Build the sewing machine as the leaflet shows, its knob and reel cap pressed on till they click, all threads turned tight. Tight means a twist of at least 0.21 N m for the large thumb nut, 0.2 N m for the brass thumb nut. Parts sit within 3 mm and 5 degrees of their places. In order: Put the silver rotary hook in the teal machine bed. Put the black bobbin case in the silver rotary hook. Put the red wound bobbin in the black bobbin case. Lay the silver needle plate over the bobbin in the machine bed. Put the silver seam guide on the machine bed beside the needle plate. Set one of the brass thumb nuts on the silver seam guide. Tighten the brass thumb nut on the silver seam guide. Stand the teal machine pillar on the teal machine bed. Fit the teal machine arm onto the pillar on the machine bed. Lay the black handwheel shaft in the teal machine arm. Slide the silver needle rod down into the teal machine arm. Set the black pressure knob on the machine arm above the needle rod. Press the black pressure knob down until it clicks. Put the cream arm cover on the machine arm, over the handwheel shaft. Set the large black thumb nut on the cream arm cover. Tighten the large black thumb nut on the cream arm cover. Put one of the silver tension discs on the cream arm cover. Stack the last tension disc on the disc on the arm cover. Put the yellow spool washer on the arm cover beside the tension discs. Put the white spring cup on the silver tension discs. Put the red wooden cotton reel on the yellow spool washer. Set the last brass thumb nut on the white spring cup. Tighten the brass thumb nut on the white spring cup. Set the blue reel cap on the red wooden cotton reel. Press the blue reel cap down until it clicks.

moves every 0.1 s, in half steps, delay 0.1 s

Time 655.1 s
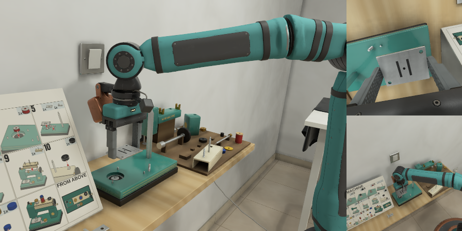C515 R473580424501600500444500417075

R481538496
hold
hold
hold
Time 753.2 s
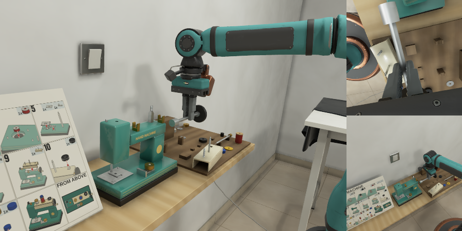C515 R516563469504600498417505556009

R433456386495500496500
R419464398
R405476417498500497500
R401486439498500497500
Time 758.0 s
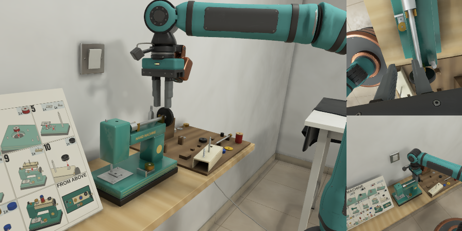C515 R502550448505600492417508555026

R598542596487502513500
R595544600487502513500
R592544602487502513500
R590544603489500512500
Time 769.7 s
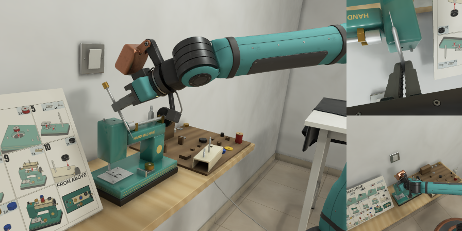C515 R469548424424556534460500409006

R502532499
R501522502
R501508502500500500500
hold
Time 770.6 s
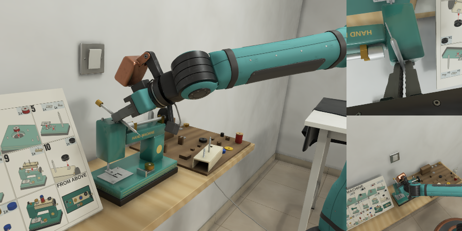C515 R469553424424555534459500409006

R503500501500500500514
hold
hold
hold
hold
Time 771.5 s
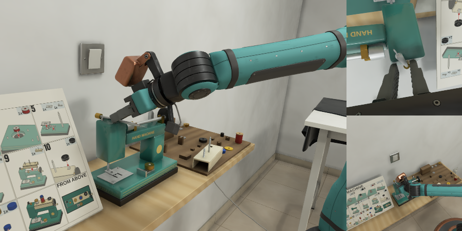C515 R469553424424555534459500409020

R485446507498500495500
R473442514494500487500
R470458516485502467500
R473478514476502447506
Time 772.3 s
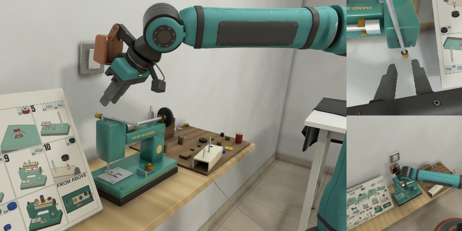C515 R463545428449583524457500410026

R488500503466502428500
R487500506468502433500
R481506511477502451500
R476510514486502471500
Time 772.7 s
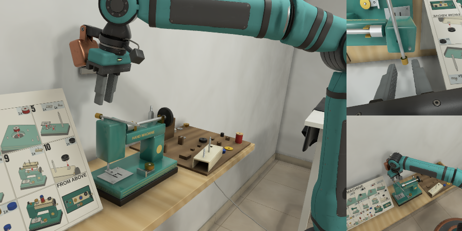C515 R460545428487599506456500410026

R481510511
hold
hold
hold
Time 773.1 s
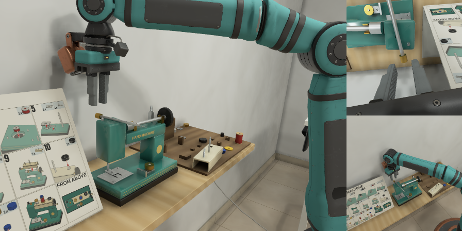C515 R457547430499600500456500410026

R503498501500500500500
hold
R503504501
R503514501
R503528501
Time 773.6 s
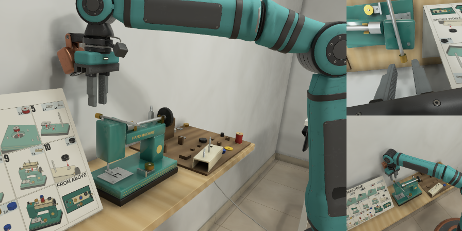C515 R457548430500600500456500410026

R503536501
R503538501
R503532501
R503522501
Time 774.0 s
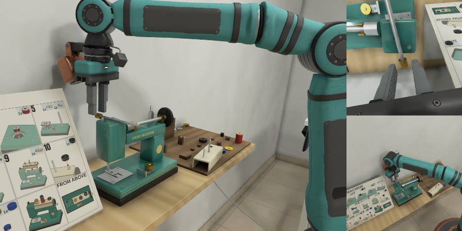C515 R456554430500600500456500410026

hold
R503502501
hold
R503498501500500500481
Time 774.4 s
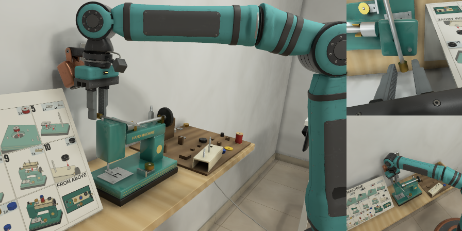C515 R457556430500600500456500410026

hold
hold
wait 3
R503482501
R503466501
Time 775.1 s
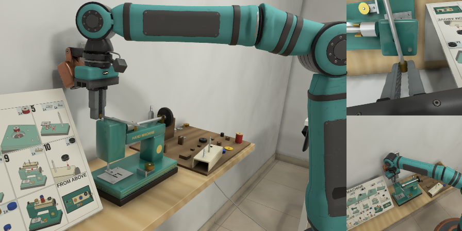C515 R456556430500600500456500410013

R503444501502500504500
R503432501505502511500
R496428502513504527500
R493428504522508545500
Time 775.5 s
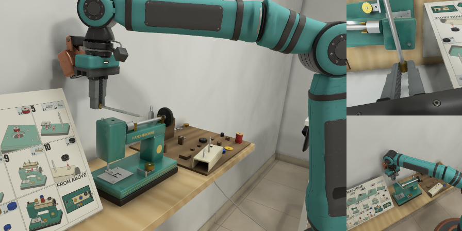C515 R456546430494600503455500411013

R492430506532510558500
R492430506536510565500
R495428507539510568500
R496426505538510568500
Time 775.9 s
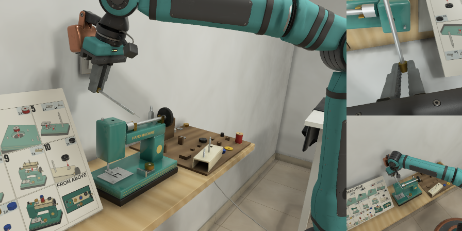C515 R455537431468593519450501413013

R500426504540510569500
R505426501541510568500
R512428497543510565500
R521430491544508564500
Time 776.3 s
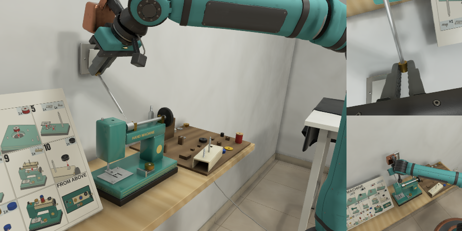C515 R454524432436564543444500417013

R532440486545508563500
R539450482545508564500
R545462477543508560500
R545472477540508555500
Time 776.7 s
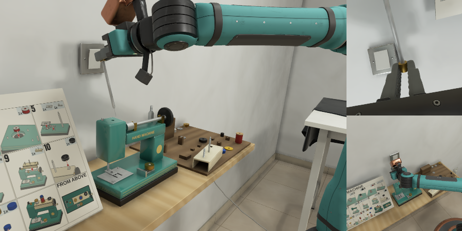C515 R460516430423526558440500420013

R542486476531506541500
R537496479523504530500
R527500486
hold
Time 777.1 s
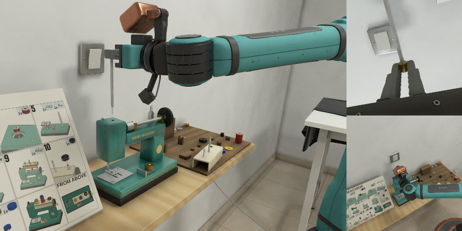C515 R466515426422501563437500422013

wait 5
R503498500
hold
hold
R504510499500500503500
R506522501
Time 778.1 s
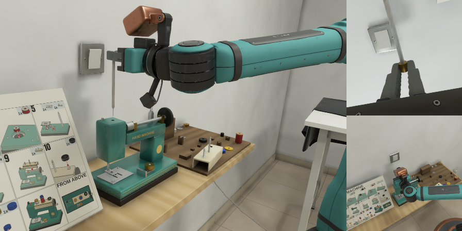C515 R466516426422500563437500422013

R504532499
R503536500
R503532500
R503526500
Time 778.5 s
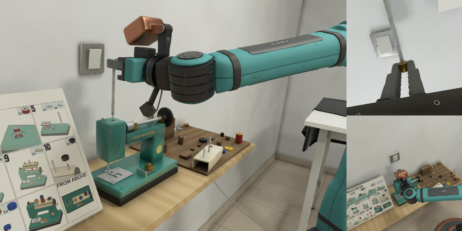C515 R466521426422500563437500422013

R503522500
R503520500
hold
hold
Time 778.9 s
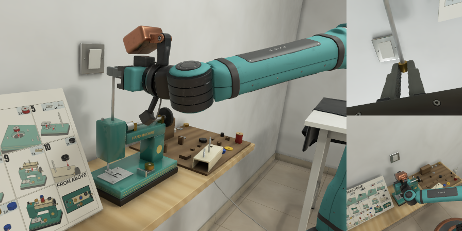C515 R466525426422500563437500422013

hold
hold
R503512500
R503528500
R503542500
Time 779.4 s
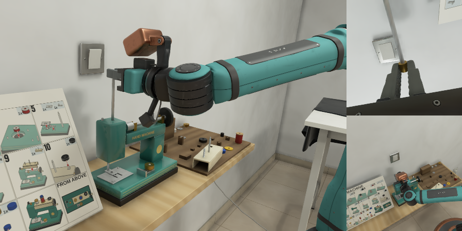C515 R466526426422500563437499422013

R504550502
R504554502
R504554502
R504556499
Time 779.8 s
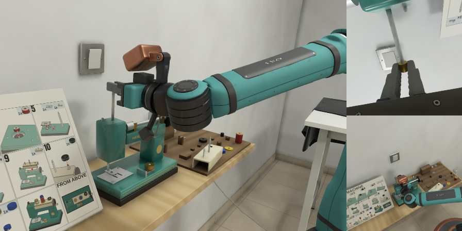C515 R466535426422500563437500422013

R504554499
R503556500
R503554500
R503548500
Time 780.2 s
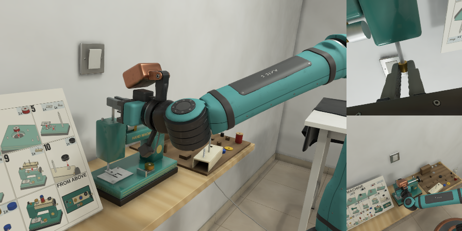C515 R466544426422500563437499422013

R503538500
R503528500
R503522500
R503514500
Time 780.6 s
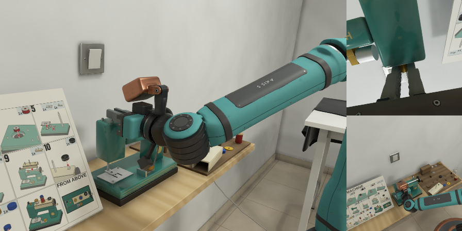C515 R466551426422500563437500422013

hold
R503500500
hold
hold
R503498500500500500510
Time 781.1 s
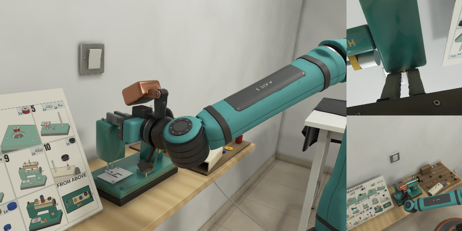C515 R466552426422500563437500422013

R503498500500500500507
hold
hold
hold
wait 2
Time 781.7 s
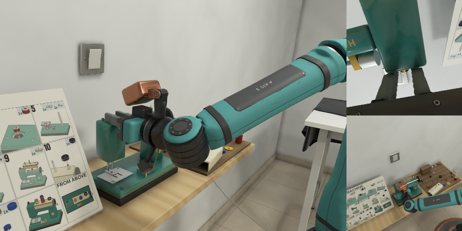C515 R466553426422500563437500422023

hold
hold
R503480500
R509464498
R531452485499498498500
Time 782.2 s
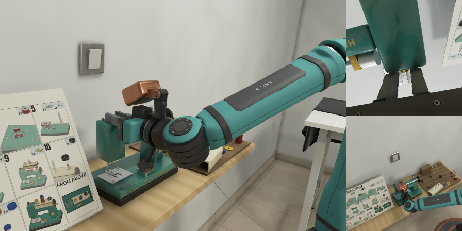C515 R466552426422500563437500422020

R561454474495494494500
R593472481490484488500
R613496504485476478507
R616518540483468471500
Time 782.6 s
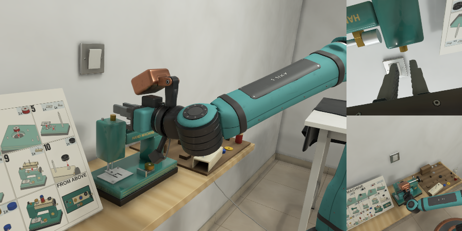C515 R476546423419505559441500419020

R608534566480464465500
R589538576480466465500
R574534573482470469500
R562530565486472473500
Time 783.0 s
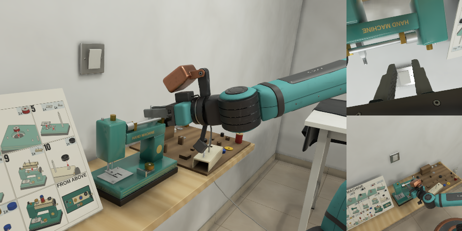C515 R493551434413526542457501410027

R552524556490478478500
R542518545492482481500
R535514538494484485500
R531516536497486484500
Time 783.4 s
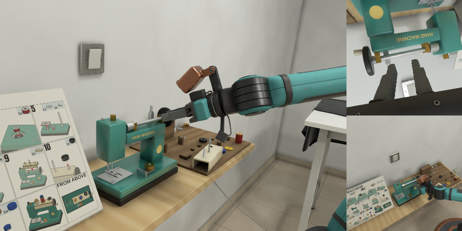C515 R501556443413540529469500405027

R530514535497486484500
R529514535495488485500
R531516537496486485500
R533516539496486485500
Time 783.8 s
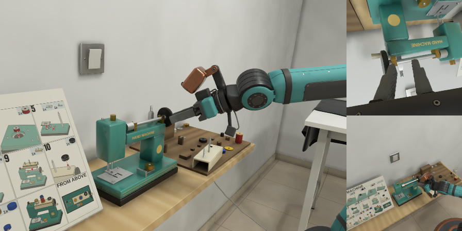C515 R506558449415548521476500403027

R534516539498484482500
R533516540498484482500
R535518542496482482500
R543522549497480480500
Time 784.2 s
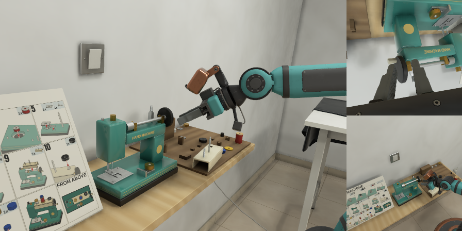C515 R511561455418555514483500401027

R551526559498476476500
R559528567499474472500
R565532577499472468500
R570534583500470466500
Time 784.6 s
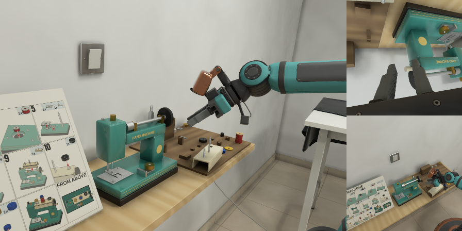C515 R520566466426567502497500400027

R579538593504466462500
R587544603505464458500
R591546610508462454500
R596548614508462453500
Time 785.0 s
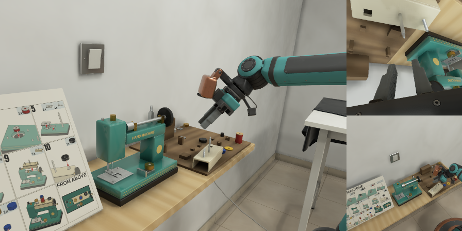C515 R532572481441581491516501401027

R598546616513462454500
R598544619515462454500
R592544622518460455500
R585542627520460456500
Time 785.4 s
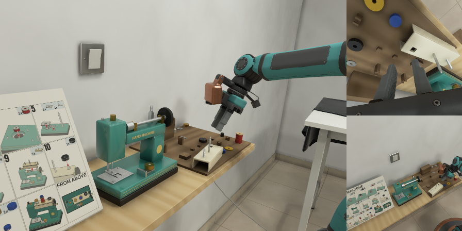C515 R547579499465593487537501407027

R572542636523462458500
R559538642525462459500
R539534642523468465500
R520530639518474471500
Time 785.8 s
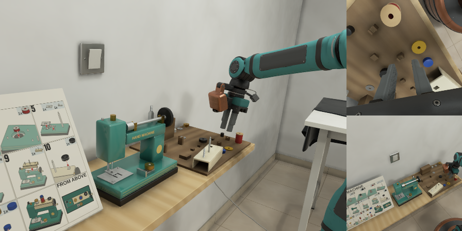C515 R558586521489599493556501417027

R506524622514482480500
R497518596
R495510563
hold
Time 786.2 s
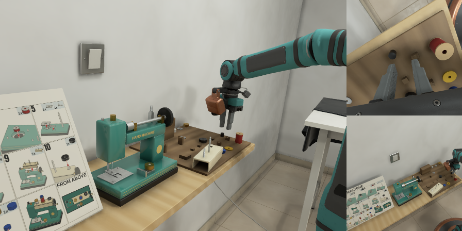C515 R560590540499600498564499423027

hold
hold
R500498500
hold
hold
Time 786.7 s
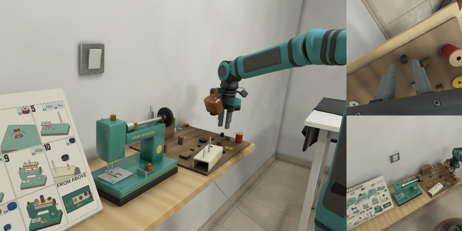C515 R559591543500600499564500424027

hold
R498498496
hold
hold
hold
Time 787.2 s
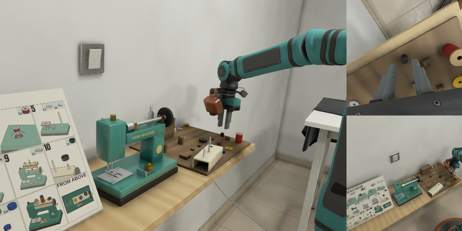C515 R559591543500600500564500424027

hold
R500508497
R500520497
R500534497
R501538498
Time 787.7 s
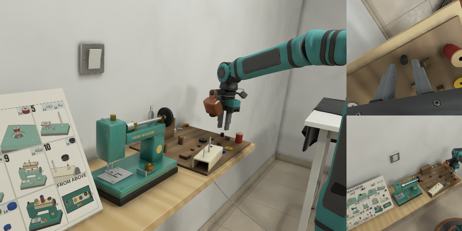C515 R559593543500600499564500424027

R501536498
R501528498
hold
R501506498
